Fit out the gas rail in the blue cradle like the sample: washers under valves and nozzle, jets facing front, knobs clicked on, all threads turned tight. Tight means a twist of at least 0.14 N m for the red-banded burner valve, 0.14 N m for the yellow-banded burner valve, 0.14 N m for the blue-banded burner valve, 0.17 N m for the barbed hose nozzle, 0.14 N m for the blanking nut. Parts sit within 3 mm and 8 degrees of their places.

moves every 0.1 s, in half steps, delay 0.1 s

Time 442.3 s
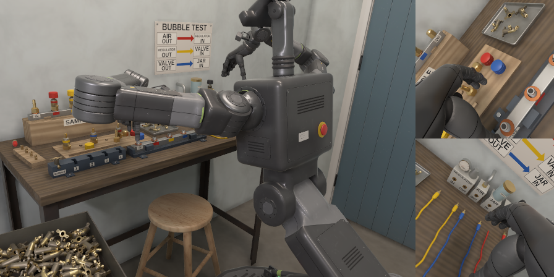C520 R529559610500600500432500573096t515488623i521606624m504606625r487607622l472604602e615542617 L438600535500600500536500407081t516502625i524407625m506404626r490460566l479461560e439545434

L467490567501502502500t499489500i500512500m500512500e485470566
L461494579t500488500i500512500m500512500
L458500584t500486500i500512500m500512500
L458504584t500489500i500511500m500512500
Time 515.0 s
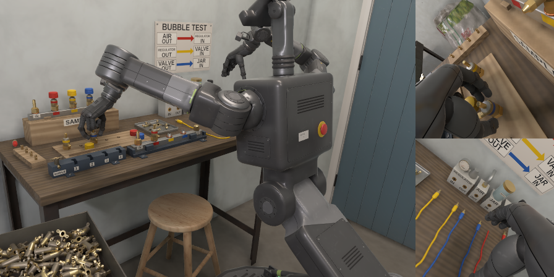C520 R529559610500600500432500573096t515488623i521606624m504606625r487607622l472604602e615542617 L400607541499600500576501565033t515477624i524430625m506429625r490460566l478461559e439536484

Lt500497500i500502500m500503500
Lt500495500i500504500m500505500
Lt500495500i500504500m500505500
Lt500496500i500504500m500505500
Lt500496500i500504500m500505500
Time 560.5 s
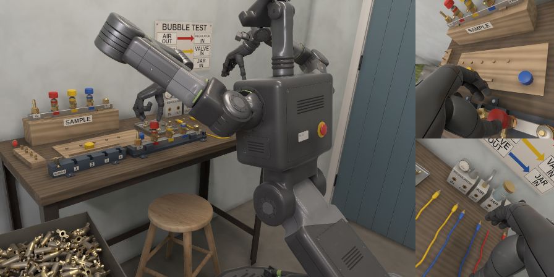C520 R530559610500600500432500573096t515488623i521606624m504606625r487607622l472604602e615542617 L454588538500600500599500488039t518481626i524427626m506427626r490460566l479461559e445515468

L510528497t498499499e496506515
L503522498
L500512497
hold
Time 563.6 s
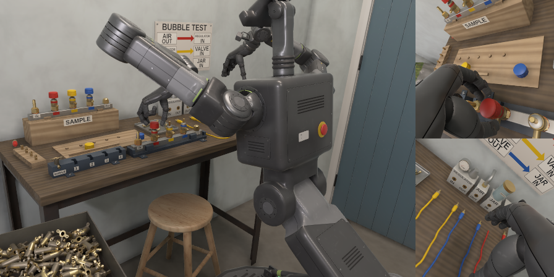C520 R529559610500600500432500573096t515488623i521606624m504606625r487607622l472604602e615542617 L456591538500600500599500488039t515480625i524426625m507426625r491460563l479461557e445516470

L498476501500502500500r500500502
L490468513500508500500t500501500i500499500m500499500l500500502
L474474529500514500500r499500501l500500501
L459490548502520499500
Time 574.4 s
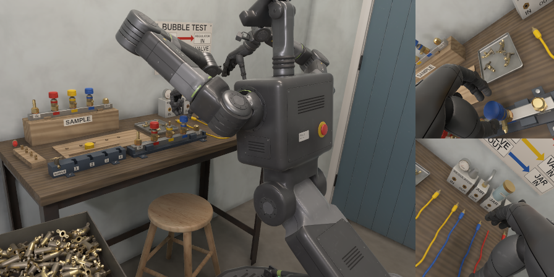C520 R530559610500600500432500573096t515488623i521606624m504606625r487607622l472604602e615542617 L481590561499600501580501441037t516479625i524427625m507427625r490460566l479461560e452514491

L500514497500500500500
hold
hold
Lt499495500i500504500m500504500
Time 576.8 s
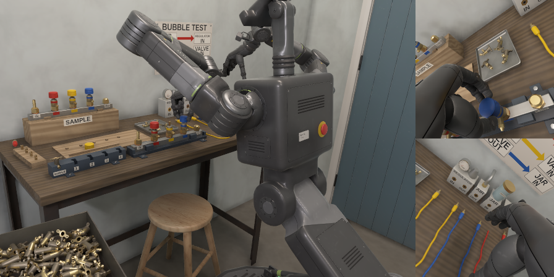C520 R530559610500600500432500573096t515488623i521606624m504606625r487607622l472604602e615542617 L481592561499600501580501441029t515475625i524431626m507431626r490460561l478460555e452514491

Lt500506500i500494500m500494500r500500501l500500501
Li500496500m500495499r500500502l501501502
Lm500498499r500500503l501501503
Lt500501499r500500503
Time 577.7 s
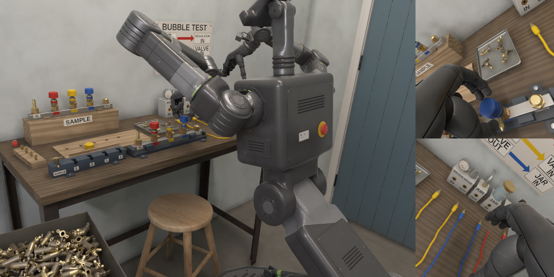C520 R530560610500600500432500573096t515488623i521606624m504606625r487607622l472604602e615542617 L481591561499600500580501440039t515480624i524426626m507426625r490460566l479461560e452514490

L463472480500522500500
L443480470500532500500
L424488465500542500500e454534385
L413494460500548500500e458548374
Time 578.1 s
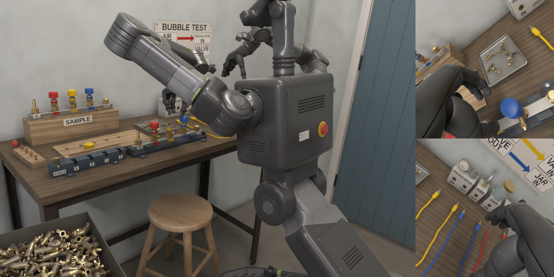C520 R529559610500600500431500573096t515488623i521606624m504606625r487607622l472604602e615542617 L470587556499600500566501424040t515481624i524426626m506425626r490460566l479461560e444518473

L408496456500552500500e466560371
L404500454500556500500e477566375
L405500456501556502500
L402502456501556502500
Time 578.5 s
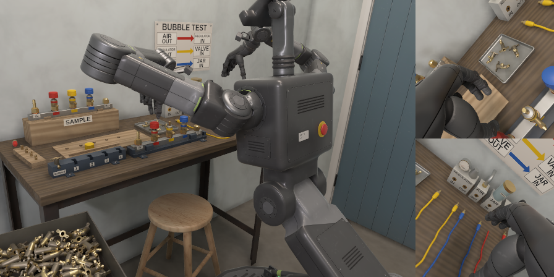C520 R529559610500600500432500573096t515488623i521606624m504606625r487607622l472604602e615542617 L451587548500600500533501406040t515481624i524426626m506425626r490460566l479461560e439530448

L405504456500556503500
L405506456498556501500
L405510456498556501500
L406512458501556502500
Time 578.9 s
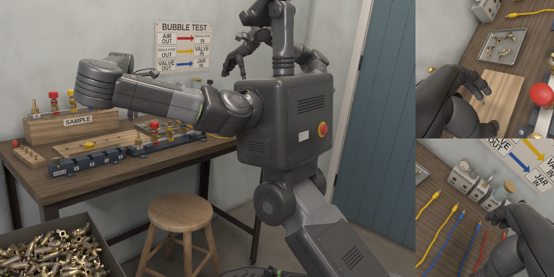C520 R529559610500600500432500573096t515488623i521606624m504606625r487607622l472604602e615542617 L431588539500600500496500400040t515481624i524426626m506425626r490460566l479461560e439541438

L406516458501558502500e492522513
L409520458501556502500
L414526462500552503500
L422536466500548503500
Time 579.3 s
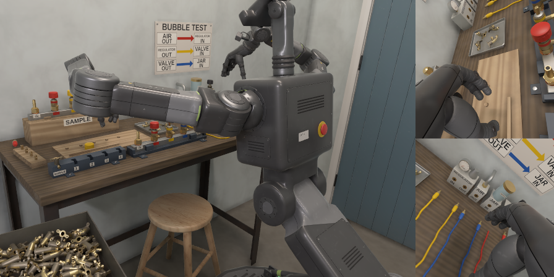C520 R529559610500600500432500573096t515488623i521606624m504606625r487607622l472604602e615542617 L412593531499600501459500409040t515481624i524426626m506425626r490460566l479461560e436546442

L438542474500540503500
L456544481500530500500
L473542488500520500500
L487534492498512501500
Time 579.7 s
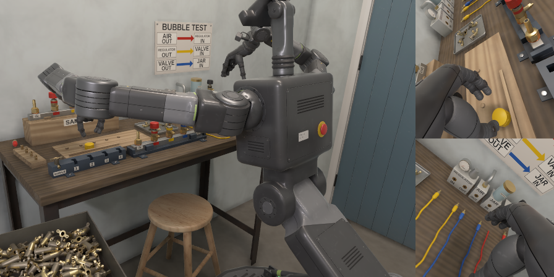C520 R529559610500600500432500573096t515488623i521606624m504606625r487607622l472604602e615542617 L401602526500600501439501420040t515481624i524426626m506425626r490460566l479461560e434551451

L498518497500506503500
hold
hold
hold
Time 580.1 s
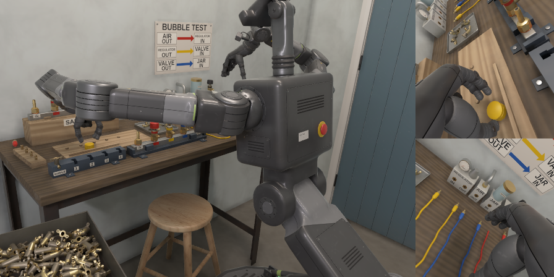C520 R529559610500600500432500573096t515488623i521606624m504606625r487607622l472604602e615542617 L401605526499600501437500422040t515481624i524426626m506425626r490460566l479461560e434552452

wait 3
L503496500
Le499490506
hold
hold
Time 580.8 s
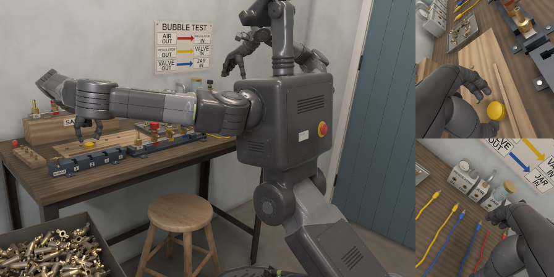C520 R529559610500600500432500573096t515488623i521606624m504606625r487607622l472604602e615542617 L401605526499600501437500422040t515481624i524426626m506425626r490460566l479461560e434550452

L502510499499500498500
L500522500
L501528502499500498500
L503524500
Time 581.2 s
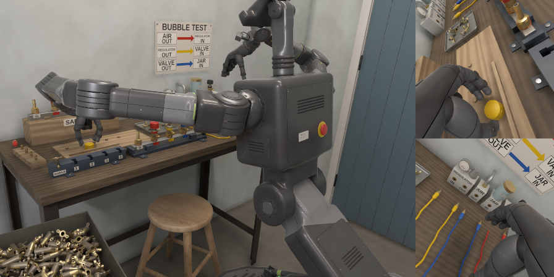C520 R529559610500600500432500573096t515488623i521606624m504606625r487607622l472604602e615542617 L401608527500600500437500422040t515481624i524426626m506425626r490460566l479461560e434552453

L504518499
L502512499
hold
hold
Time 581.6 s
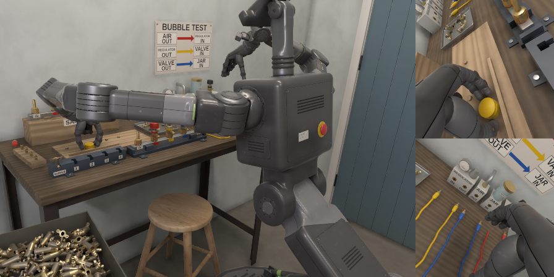C520 R529559610500600500432500573096t515488623i521606624m504606625r487607622l472604602e615542617 L401612526500600500437500422040t515481624i524426626m506425626r490460566l479461560e433553454

hold
Lt500495501i500506500m500505500
hold
Lt500495500i500506500m500505500
Lt500494500i500506500m500505500
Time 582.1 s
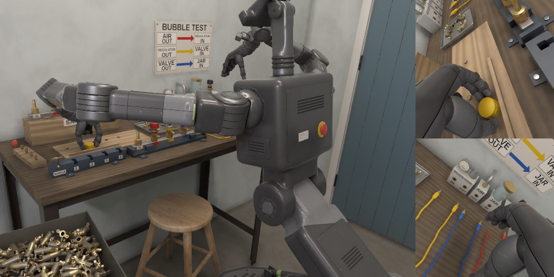C520 R529559610500600500432500573096t515488623i521606624m504606625r487607622l472604602e615542617 L401612527500600500437500422031t515476625i524431626m506430626r490460566l479461560e433553454

Lt500494500i500506500m500505500
Li500506500m500505500
Lt501500499i499501499
Lt501492498i499505499m500503499l500500499
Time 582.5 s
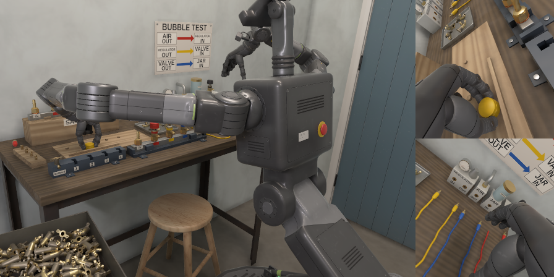C520 R529559610500600500432500573096t515488623i521606624m504606625r487607622l472604602e615542617 L401612527500600500437500422026t514475625i525435626m506434626r490460566l479461560e433553454

Lt502485496i498507498m500505498r500500497l500500497
Lt502480495i499509498m500506497l501500497
hold
Li499510497m500507497r500500497l501499498
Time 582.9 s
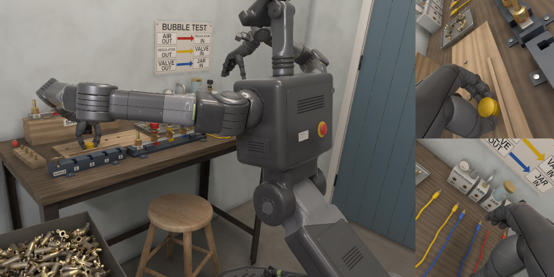C520 R529559610500600500432500573096t515488623i521606624m504606625r487607622l472604602e615542617 L401612527500600500437500422023t515473624i524435626m506434625r491460563l479461557e433553454

Ll500500498
Lm500508497r499500497l500500498
Lr499500497l500500498
L504488499
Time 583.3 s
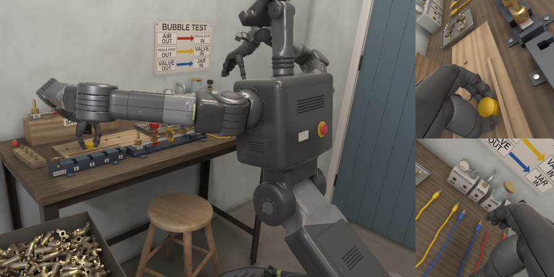C520 R529559610500600500432500573096t515488623i521606624m504606625r487607622l472604602e615542617 L401612527500600500437500422023t514473625i525435626m506434625r490460560l479460554e433553454

L504472499500498500500r500499497l500499498
L510452503500496500500
L520438507500494500500
L541430512500492500500r500499499l500499499
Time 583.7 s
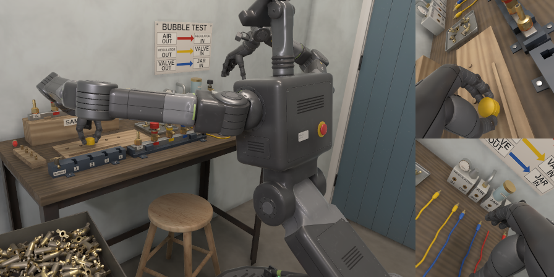C520 R529559610500600500432500573096t515488623i521606624m504606625r487607622l472604602e615542617 L403604527500600500439500421023t514473625i525435626m506434625r490459557l478459552e434551452

L564428519500488500500e509466468
L583436528500486500500e511468467
L601446535500482500500r500499499l500499499e510472470
L609458536500480500500e508482474
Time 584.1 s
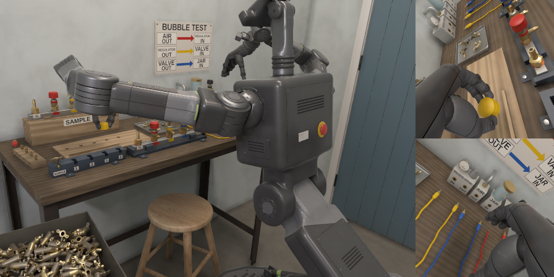C520 R529559610500600500432500573096t515488623i521606624m504606625r487607622l472604602e615542617 L418591533500600500447500415023t514473625i525435626m506434625r490458556l478458551e436545445

L613466538500480500500e509478486
L616474538502480499500e506476495
L617480540502480499500
L613484538500480500500
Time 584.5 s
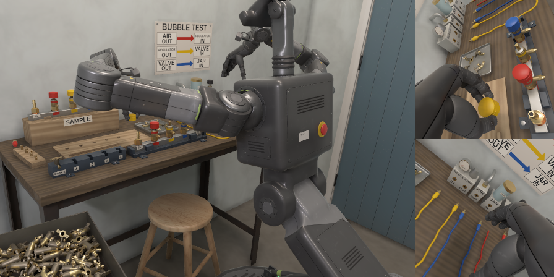C520 R529559610500600500432500573096t515488623i521606624m504606625r487607622l472604602e615542617 L441586541499600500460500408023t514473625i525435626m506434625r490458556l478458551e438540443

L606490536499482498500
L591492529500484497500e505464526
L574496522502486499500e505470526
L558498517500488500500e504476525
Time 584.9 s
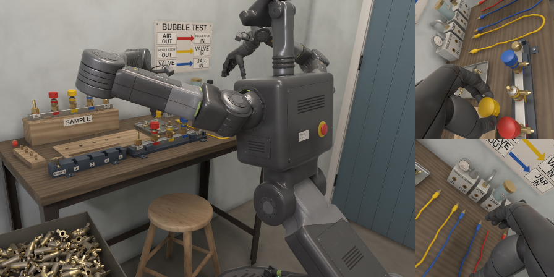C520 R529560610500600500432500573096t515488623i521606624m504606625r487607622l472604602e615542617 L460585547500600500471500404023t514473625i525435626m506434625r490458556l478458551e438533448

L552496516500490500500e505472526
L540498513
L522496506502496499500
hold
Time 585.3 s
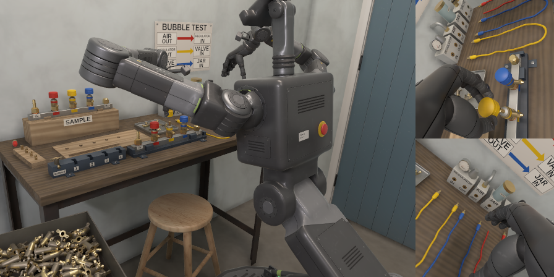C520 R529559610500600500432500573096t515488623i521606624m504606625r487607622l472604602e615542617 L468585550500600500475500403023t514473625i525435626m506434625r490458556l478458551e439529452

hold
hold
hold
L502514499
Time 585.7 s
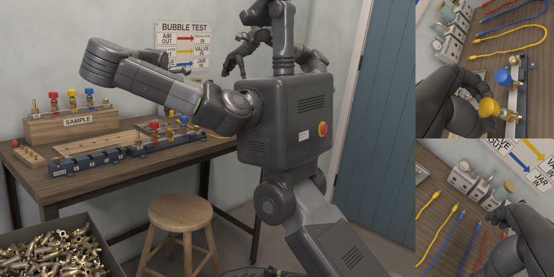C520 R529559610500600500432500573096t515488623i521606624m504606625r487607622l472604602e615542617 L468585550500600500476500403023t514473625i525435626m506434625r490458556l478458551e439529452

L502528499
L500532497
L500524497
L502516499
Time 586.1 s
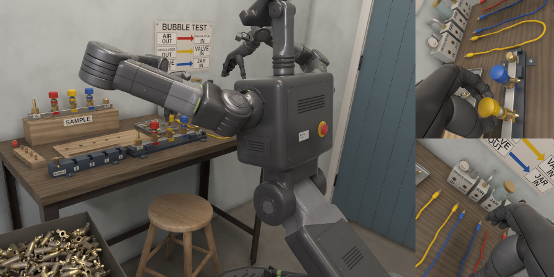C520 R529559610500600500432500573096t515488623i521606624m504606625r487607622l472604602e615542617 L468590550500600500476500403023t514473625i525436626m506434625r490458556l478458551e438531453

L502514499
L500514497
hold
L502498499501500502500
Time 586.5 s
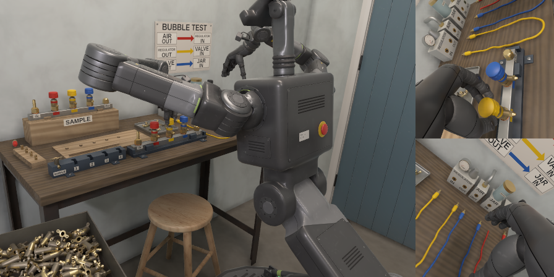C520 R529560610500600500432500573096t515488623i521606624m504606625r487607622l472604602e615542617 L468592550501600500476500403023t514473625i525436626m506434625r490458556l478458551e438532453

hold
hold
Lt502487496i498507498m500505498
Lt501495499i499502499m500502499
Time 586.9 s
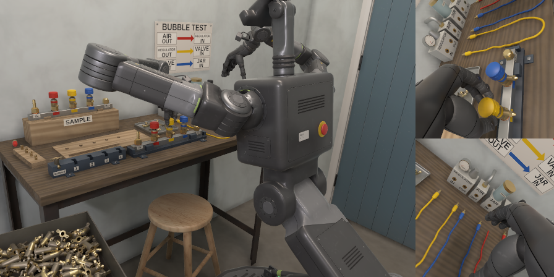C520 R529559610500600500432500573096t515488623i521606624m504606625r487607622l472604602e615542617 L468592550500600500476500403023t514473625i525436626m506434625r490458556l478458551e438532453

Lt500501500i500499500m500499500
Lt500501500i500499500
Lt500501500i500498500m500498500
Lt500502500i500498500m500497500
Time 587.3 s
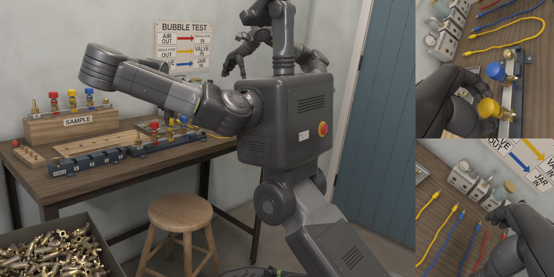C520 R529559610500600500432500573096t515488623i521606624m504606625r487607622l472604602e615542617 L468592550500600500476500403027t514476625i525434626m506433625r490458556l478458551e438532453

Lt500505500i500493500m500494500r500501502l500501501
Lr500503503l501502504
Lt501503500m500497500r500502506l500501503
Lt501500500i499499500l501502505
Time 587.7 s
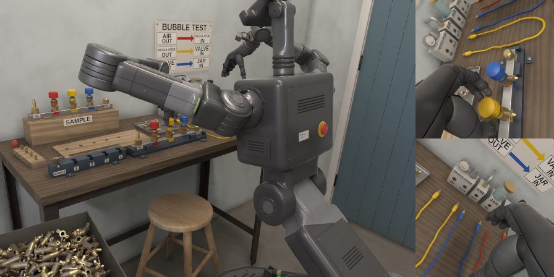C520 R529559610500600500432500573096t515488623i521606624m504606625r487607622l472604602e615542617 L468592550500600500476500403038t514480625i525427626m506427625r490460559l478459554e438532453

L500496497r500500503l500500503
L500484497r500500502l500500503
L500470500r500500502l500500502
L504466512498500501500r500500502
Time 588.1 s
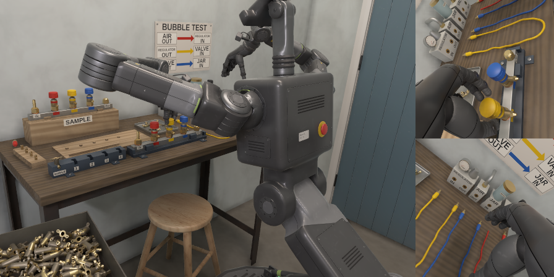C520 R529559610500600500432500573096t515488623i521606624m504606625r487607622l472604602e615542617 L468590550500600500476500403037t515479625i524427626m506427625r490460563l478460557e438531453

L509474526r500500502
L511488532r500500502l501500501e503480535
L508500527e503488530
L505512516e499498518
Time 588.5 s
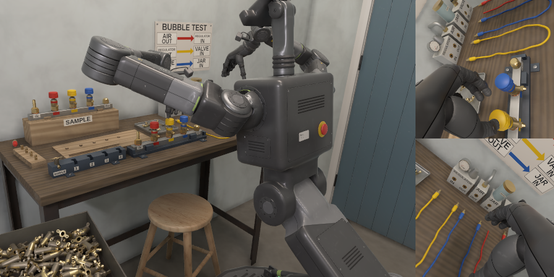C520 R529560610500600500432500573096t515488623i521606624m504606625r487607622l472604602e615542617 L470587555500600499476499403037t515479625i524427626m506427625r490460565l479460559e439528459

L502520503l500501501e497506510
L502524496e498508507
L501532494e496510505
L499538496
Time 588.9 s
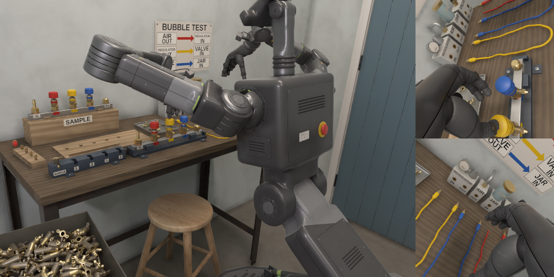C520 R530559610500600500432500573096t515488623i521606624m504606625r487607622l472604602e615542617 L470588556499600500476500403038t515481624i524427626m506427625r490460566l479461560e439528461

L498540497
L498542497t501497500
hold
hold
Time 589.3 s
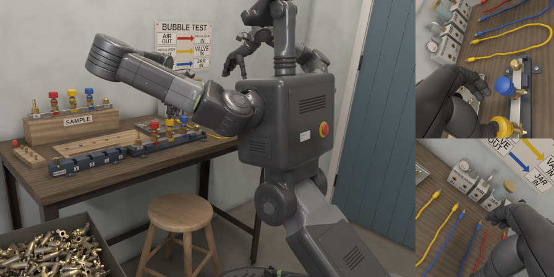C520 R530559610500600500432500573096t515488623i521606624m504606625r487607622l472604602e615542617 L470589557499600498476498403040t513482624i524427626m506427625r490460566l479461560e439528462

L495540494t502495501
L495538494t503494501
L495528494
L495514494t503494501
L495502496
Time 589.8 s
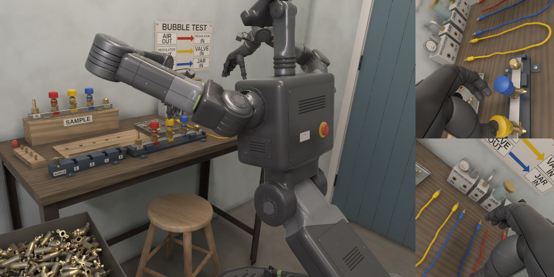C520 R530560610500600500432500573096t515488623i521606624m504606625r487607622l472604602e615542617 L470588556499600497476497403037t514480624i524427626m506427625r490460566l479461560e439528461

L496492495t503495501
L496490481
L495492466t501499500
L494502462t499503500
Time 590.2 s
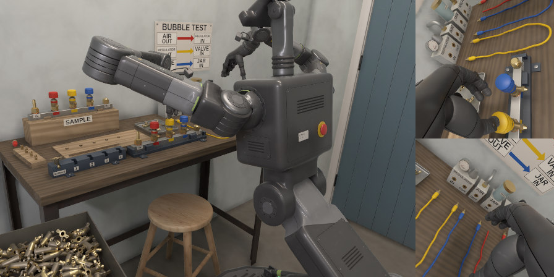C520 R529559610500600500432500573096t515488623i521606624m504606625r487607622l472604602e615542617 L469587553499600499476499403033t517475625i524427626m506427625r490460566l479461560e438529457

L496516471e499510471
L498526484t498503500e498508487
L500526493e498506497
L500516497
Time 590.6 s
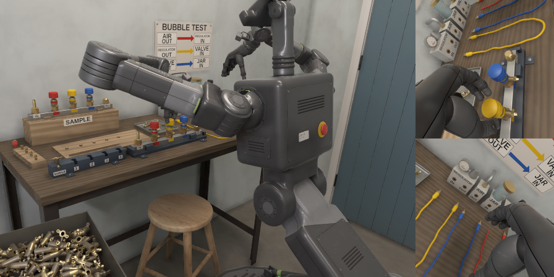C520 R529559610500600500432500573096t515488623i521606624m504606625r487607622l472604602e615542617 L468592549500600500476500403036t515479625i524427626m506427625r490460566l479461560e438531453

hold
L502500499
Lt500495500i500504500m500503500
Lt500493500i500506500m500505500
Li500506500m500505500
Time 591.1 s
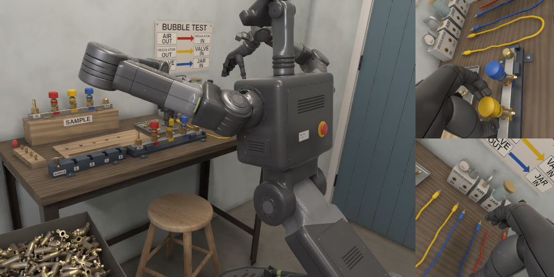C520 R529559610500600500432500573096t515488623i521606624m504606625r487607622l472604602e615542617 L468593549500600500476499403033t515477625i524429626m506429625r490460566l479461560e438531453

Lt500494500i500506500m500505500
Lt500499500i500501500m500505500
Lt500496498i500503499m500501499
L500498500t500492498i499504499m500502499r500499498l500499498
L500494500t500493498i499503499m500501499r500500497l501500497
L500490500t500494499
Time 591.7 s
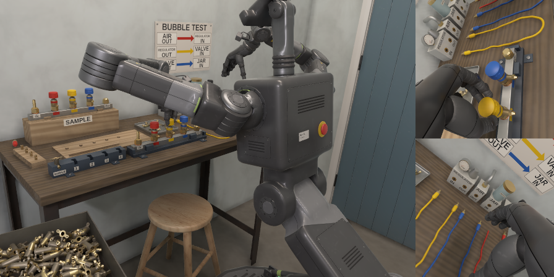C520 R529559610500600500432500573096t515488623i521606624m504606625r487607622l472604602e615542617 L468593550500600499476499403025t515473625i524433626m506432625r490460565l478461559e438531453

L500490500i500503499r500500497l500500498
Lm500502499l500499498
Lt500494498i500504499
Lt500493498r500499498l500499498
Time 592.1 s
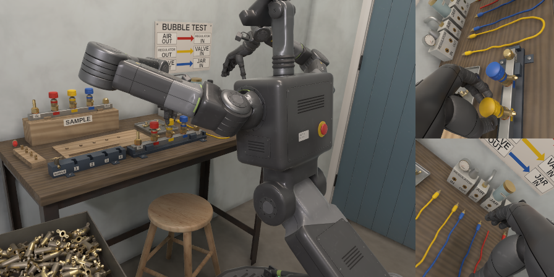C520 R529559610500600500432500573096t515488623i521606624m504606625r487607622l472604602e615542617 L468592550500600499476499403025t515473625i524433626m506432625r490460561l479460555e438531453

L500496497t500495499i499503500
Lt500498500i500501500m500501500r499500500l500501500
Lt500501500i500499500m500499500r500501501l500501501
Lt500502500
Lt500502500i500498500m500498500
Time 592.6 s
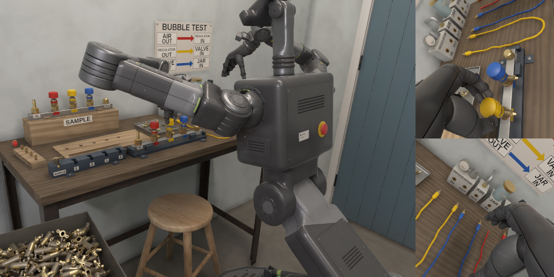C520 R529559610500600500432500573096t515488623i521606624m504606625r487607622l472604602e615542617 L468591550500600500476500403028t515475625i524432626m506431625r490460561l478461555e438531453

Lt500502500i500497500m500497500
Lt500506500i500494500m500494500r500500501l500500501
Li500496500m500496500r500500502l501500502
Lt500504500l501501502
Lr500500502l501501502
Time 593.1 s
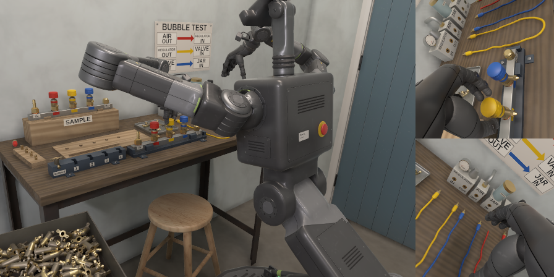C520 R529559610500600500432500573096t515488623i521606624m504606625r487607622l472604602e615542617 L468591550500600500476499403038t515480625i524426626m506426625r491460562l479461557e438531453

L502496499r500500502l500500502
L502480499
L500462497r500500502
L497442490500496500500l500500501
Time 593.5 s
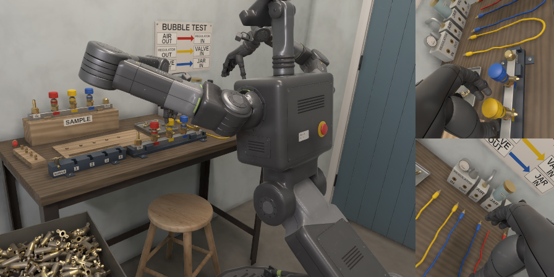C520 R529559610500600500432500573096t515488623i521606624m504606625r487607622l472604602e615542617 L468588550500600499476499403039t515481625i524426626m506426625r491460565l479461559e438530452

L493430478500492500500t500502500i499498500m500498500
L482426456500486500500t500507500i499492500m500492500e515488446
L473430433500480500500t500513500i500487500m500487500e518500424
L465446416500476500500t500516500i500484500m500484500e519520411
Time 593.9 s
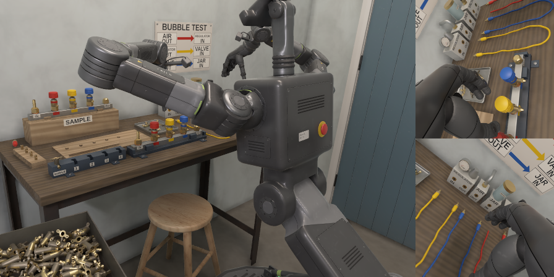C520 R529560610500600500432500573096t515488623i521606624m504606625r487607622l472604602e615542617 L464574542499600500485500401052t515487625i523419626m507419625r491460566l479461560e441529442

L463464413500476500500t500514500i500487500m500487500e519534411
L466480421500480500500m500492500e517542422
L470488433500482500500e513550440
L478494447497486500500
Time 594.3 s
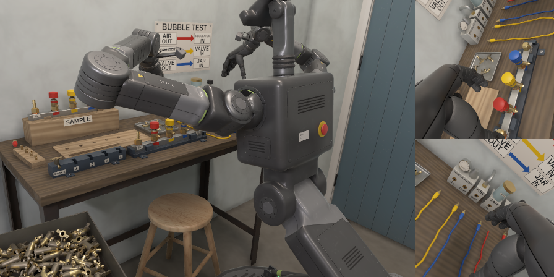C520 R529559610500600500432500573096t515488623i521606624m504606625r487607622l472604602e615542617 L457569526500600501500501400079t515500625i524407626m507406625r491460566l479461560e445537426

L483498460497490500500
L492496479498494501500
L498498491
hold
